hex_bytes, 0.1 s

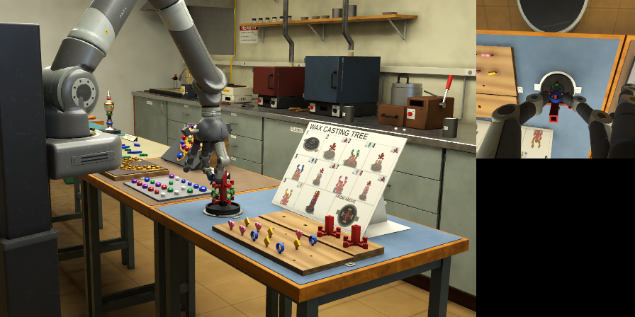R -71 368 1678, 5 100 -6, -55 7 83, 21, tips 0 -23 176, 30 119 162, 0 21 178, -30 115 164. Base. Camera 480, 0 19 98, 100 -1 0

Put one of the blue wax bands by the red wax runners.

8017F17DC800800800D7680080080080080080080080080080080C7F4800800800
